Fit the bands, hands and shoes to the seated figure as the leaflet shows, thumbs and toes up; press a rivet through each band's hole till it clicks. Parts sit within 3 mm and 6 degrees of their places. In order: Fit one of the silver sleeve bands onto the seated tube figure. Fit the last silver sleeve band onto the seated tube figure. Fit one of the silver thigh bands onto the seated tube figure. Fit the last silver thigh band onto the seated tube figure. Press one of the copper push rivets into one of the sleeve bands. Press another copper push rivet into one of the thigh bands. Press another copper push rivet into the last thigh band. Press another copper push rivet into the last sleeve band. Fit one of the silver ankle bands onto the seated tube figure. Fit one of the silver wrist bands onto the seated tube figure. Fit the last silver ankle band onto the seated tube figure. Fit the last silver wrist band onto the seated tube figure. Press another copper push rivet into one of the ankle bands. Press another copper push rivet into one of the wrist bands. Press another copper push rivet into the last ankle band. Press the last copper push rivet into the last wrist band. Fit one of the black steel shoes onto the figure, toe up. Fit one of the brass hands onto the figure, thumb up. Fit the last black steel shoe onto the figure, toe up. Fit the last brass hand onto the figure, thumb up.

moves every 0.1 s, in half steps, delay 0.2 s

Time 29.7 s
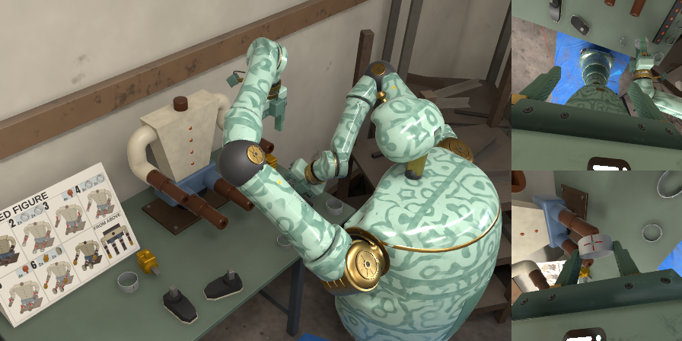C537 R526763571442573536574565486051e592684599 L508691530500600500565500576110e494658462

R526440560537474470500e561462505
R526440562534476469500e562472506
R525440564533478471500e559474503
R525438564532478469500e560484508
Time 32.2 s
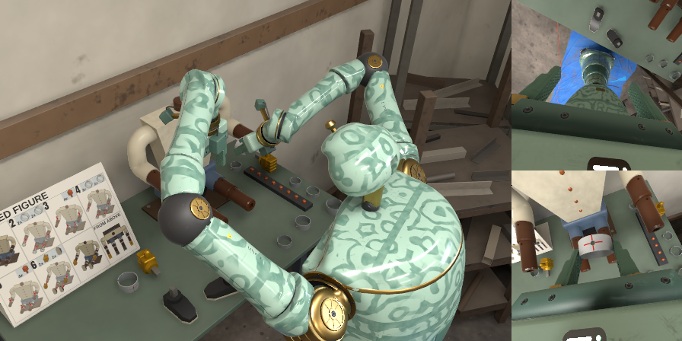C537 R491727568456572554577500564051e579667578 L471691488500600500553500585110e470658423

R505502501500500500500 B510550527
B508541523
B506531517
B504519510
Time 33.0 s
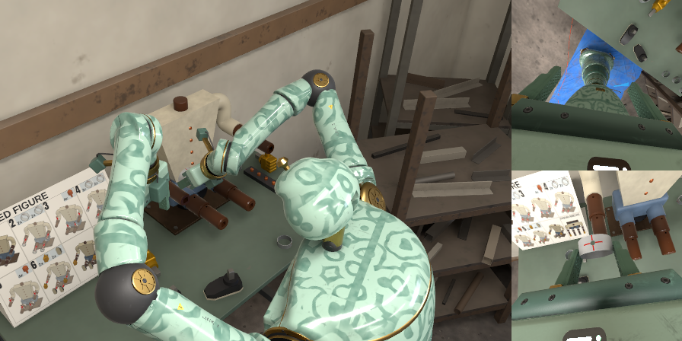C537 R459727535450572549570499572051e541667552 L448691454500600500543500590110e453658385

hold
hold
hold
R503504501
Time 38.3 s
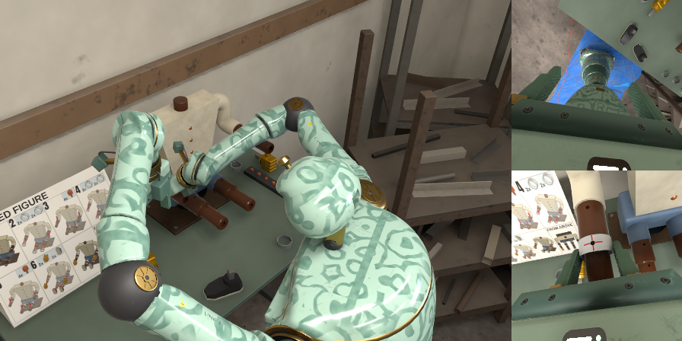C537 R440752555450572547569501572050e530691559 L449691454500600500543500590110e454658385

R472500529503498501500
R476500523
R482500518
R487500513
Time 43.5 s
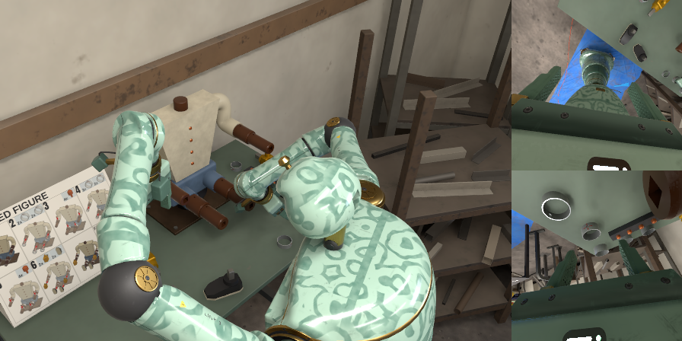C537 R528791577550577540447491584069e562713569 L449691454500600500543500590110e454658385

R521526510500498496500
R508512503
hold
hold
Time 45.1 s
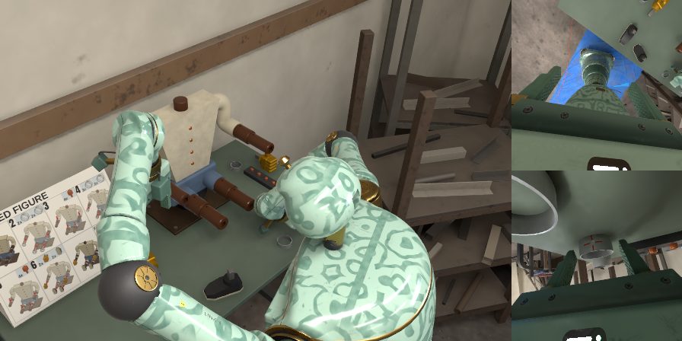C537 R545812586557570543440500580069e565722568 L449691454500600500543500590110e454658385

hold
hold
hold
hold
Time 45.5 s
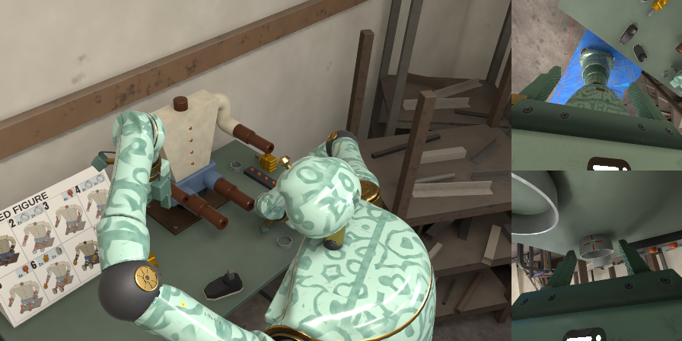C537 R545812586557570543440500580069e565722568 L449691454500600500543500590110e454658385

hold
R502502499500500500496
hold
hold
R500502500
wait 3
R500480500
R500460500500502504500
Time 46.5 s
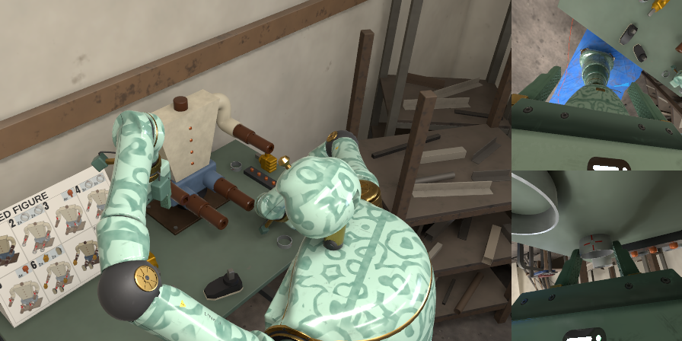C537 R545812586557570543440500580051e565722568 L449691454500600500543500590110e454658385

R496456500504506516500
R490462498508512530500
R484466499510518542500
R480468501511522550500
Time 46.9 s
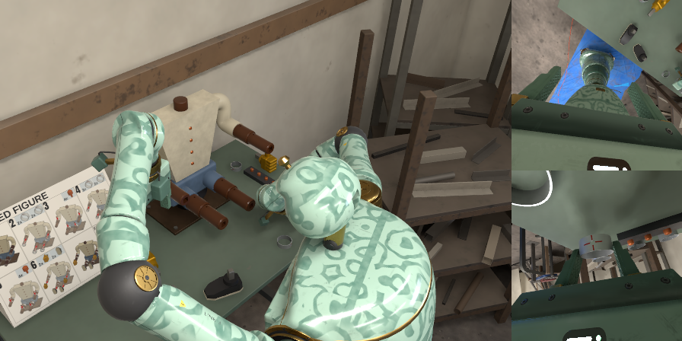C537 R544804586552574542443493582051e571719568 L449691454500600500543500590110e454658385

R477468503513524554500
R477466503511526555500
R476462505511526555500
R476460505511526555500
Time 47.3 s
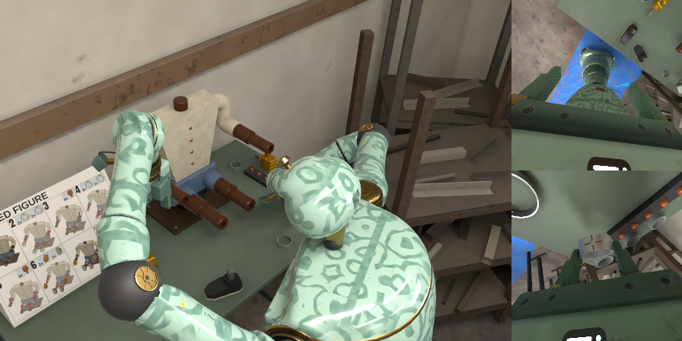C537 R540797587529586543464468588051e586715565 L449691454500600500543500590110e454658385

R476456505509526554500
R475450508507526555500e566498467
R474444511505528555500e561504465
R473442513503530555500e555508466
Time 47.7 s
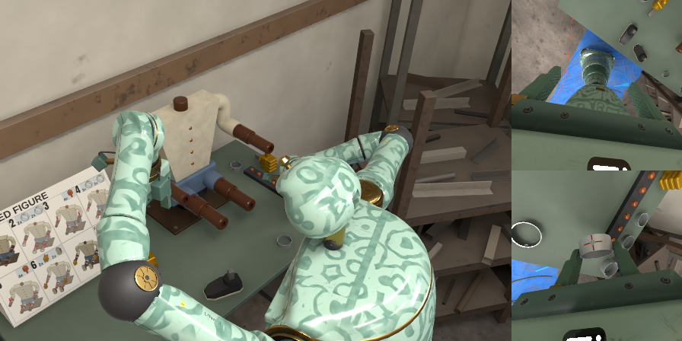C537 R534787588502589546498454589051e600712560 L449691454500600500543500590110e454658385

R472438516497528553500e547510468
R473436518493528553500e539514470
R472434520491530554500e531514473
R471432523488530553500e525514479
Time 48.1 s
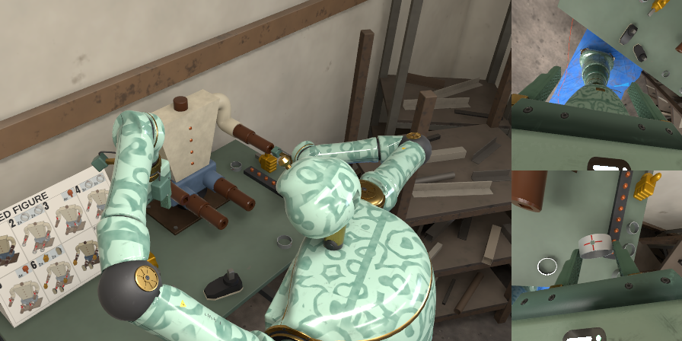C537 R529773591477585548535461585051e611714552 L449691454500600500543500590110e454658385

R472432525488526548500e517512485
R475438526488524544500e511512490
R480452519490518534500e502514495
R488468512492512524500e503506496
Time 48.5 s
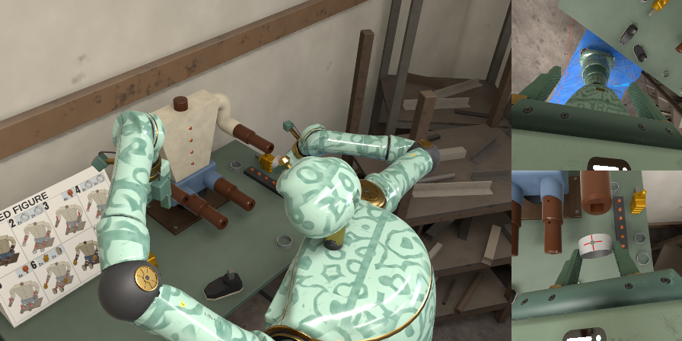C537 R523758596457577548563487577051e616717548 L449691454500600500543500590110e454658385

R494484505497508513500e504500498
R498498501500502504500
hold
R500502500500500500500
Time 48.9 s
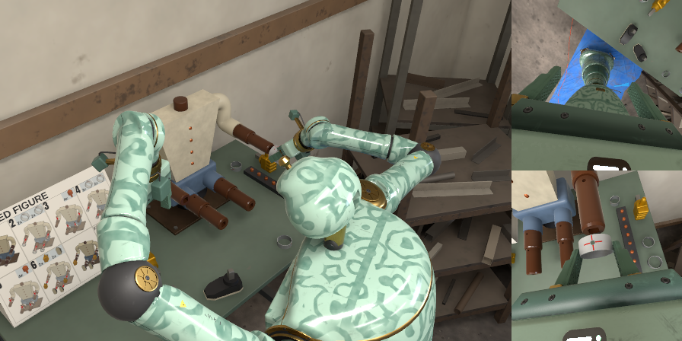C537 R521752599450572548570500572051e616718547 L449691454500600500543500590110e454658385

hold
hold
R491500509501500502490
R483498520
R478498527
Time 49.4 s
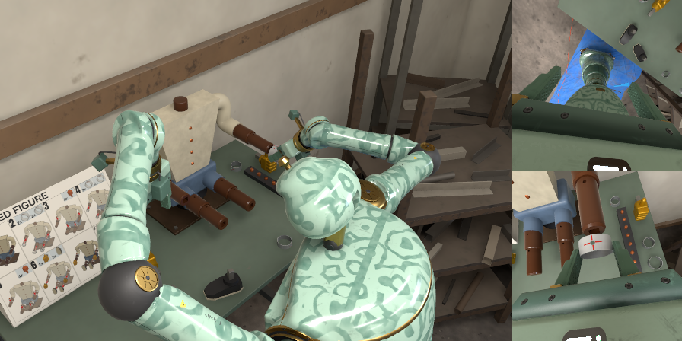C537 R520752599450572548570501572051e616718547 L449691454500600500543500590110e454658385

R472500529
R460502540
R449502550
R450502547
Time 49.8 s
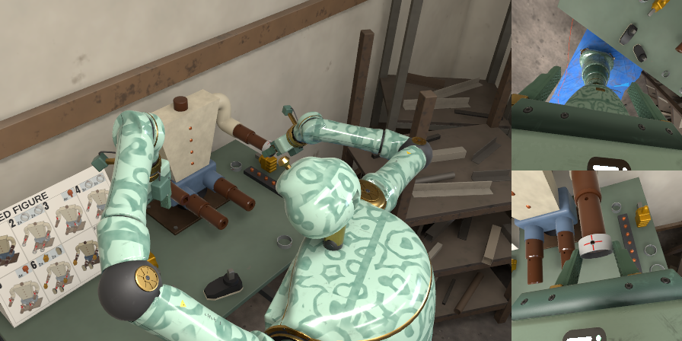C537 R515751605449571548570501572050e612717551 L449691454500600500543500590110e454658385

R462502537
R480500519
hold
R502500499
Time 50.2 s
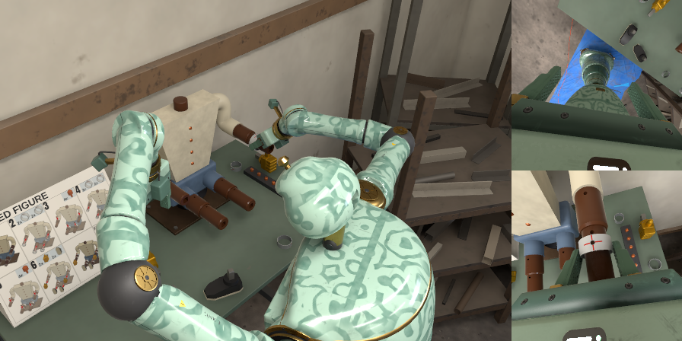C537 R505751614449571548570501572050e601713559 L449691454500600500543500590110e454658385

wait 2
R500502500
hold
R503502501
hold
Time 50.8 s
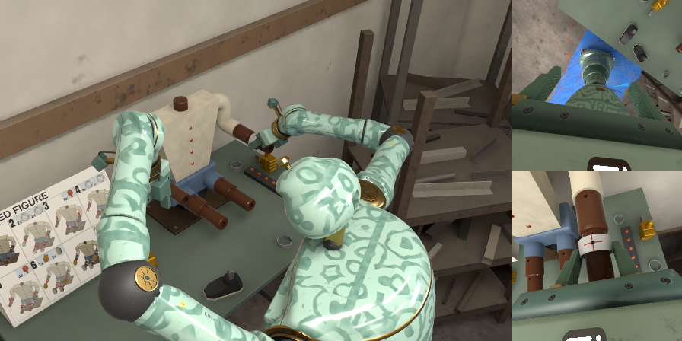C537 R505751614449571548570501572050e600713559 L449691454500600500543500590110e454658385

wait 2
R498502501
R496500504501500502500
R492500506
R490500507501500502500
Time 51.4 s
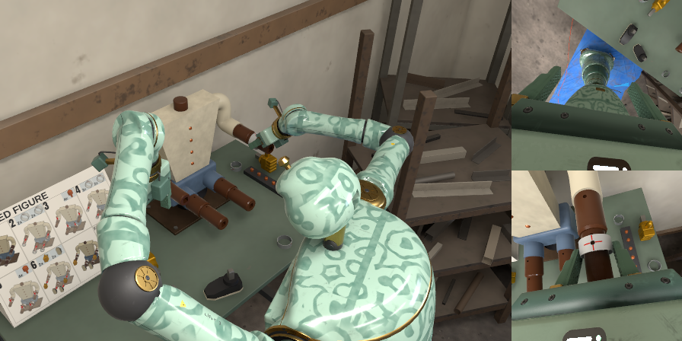C537 R505751615449571548570501572050e600713559 L449691454500600500543500590110e454658385

R493500508
R493502508
R493502508
R494502505
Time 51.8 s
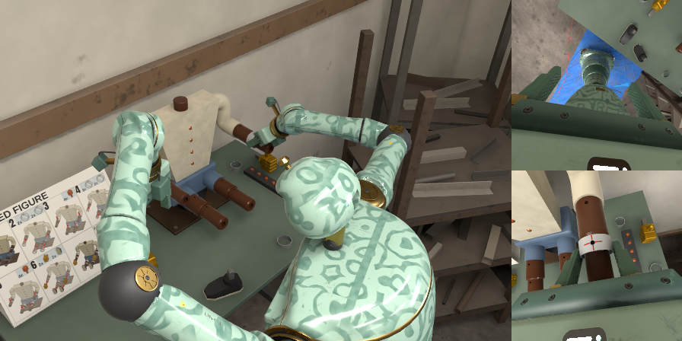C537 R503751616448570549570502572050e598713560 L449691454500600500543500590110e454658385

R496500504
R498500501
hold
hold
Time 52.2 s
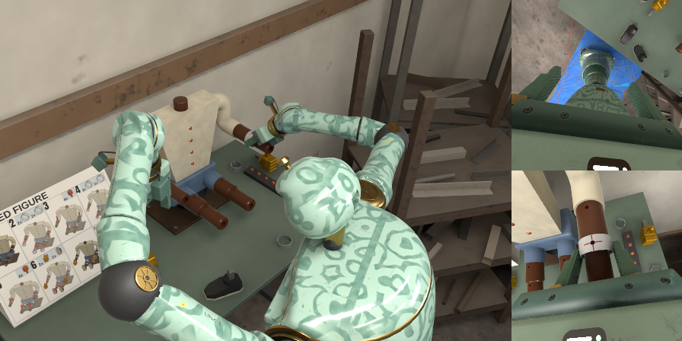C537 R502751618448570549570502572050e597712561 L449691454500600500543500590110e454658385

R499502503
R490502512
R479502521
R471502528
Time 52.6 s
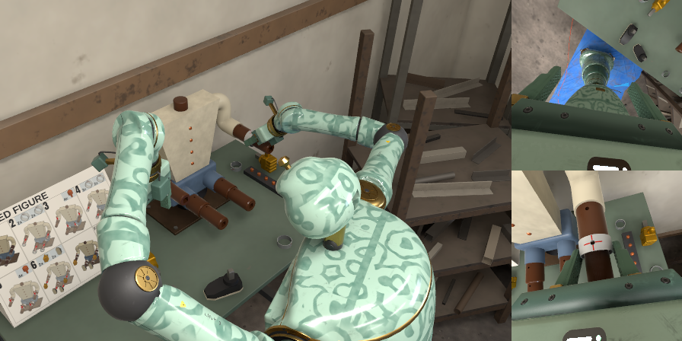C537 R501751618448570549570502572050e597712561 L449691454500600500543500590110e454658385

R469502531
R473502527
R479500521502500499500
R484500517
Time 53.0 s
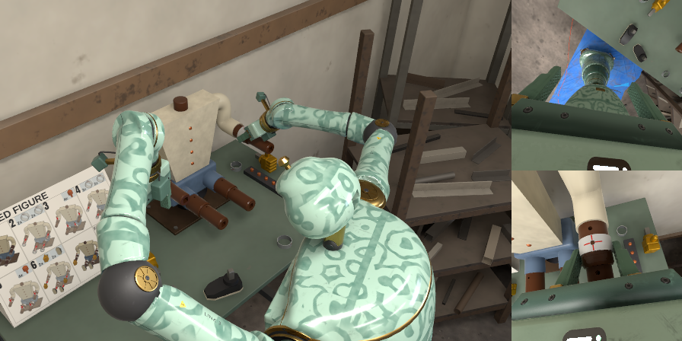C537 R495751624448570548570502572050e589711564 L449691454500600500543500590110e454658385

R488502512
R494502505
hold
hold
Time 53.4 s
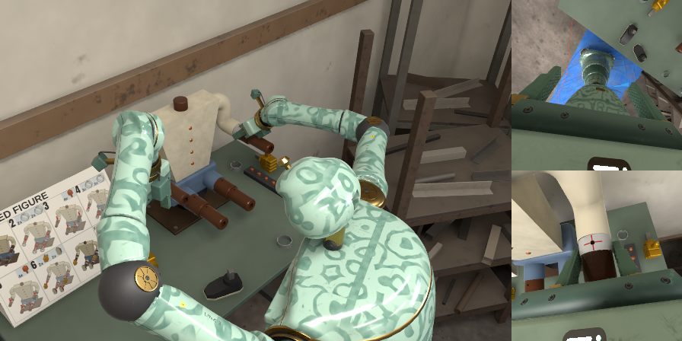C537 R492751627449571549570501572050e584710566 L449691454500600500543500590110e454658385

hold
R500502500500500500500
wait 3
R500502500500500500519
hold
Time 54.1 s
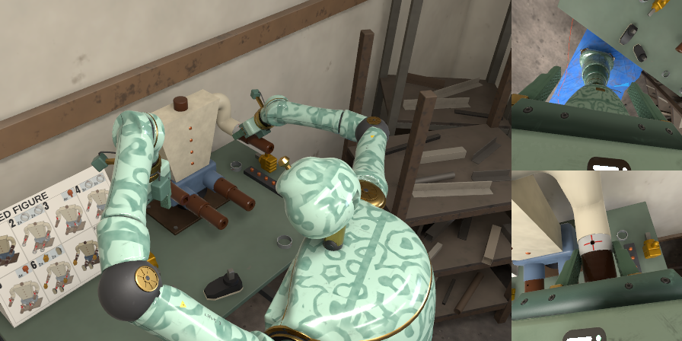C537 R492751627449571549570501572050e584710566 L449691454500600500543500590110e454658385

hold
hold
R501500497
R509488491501500502500
R518474482
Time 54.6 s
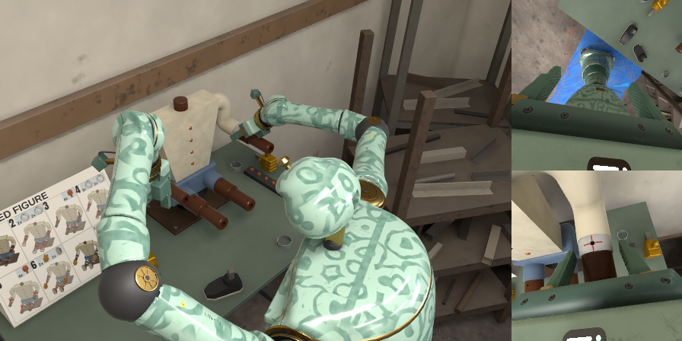C537 R492751627449571549570501572069e584710566 L449691454500600500543500590110e454658385

R528462475
R532458471
R522472478
hold
